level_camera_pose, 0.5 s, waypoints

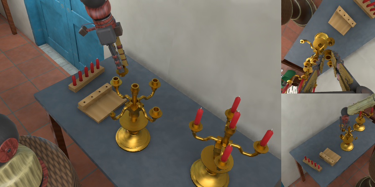R -47 598 768, 29 96 0, 1 -1 100, 25. Base. Camera 1700, 3 70 72, 100 -4 0
R488650442529596500501499600025 B500500500

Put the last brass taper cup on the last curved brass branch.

R482655413529596499501501600000
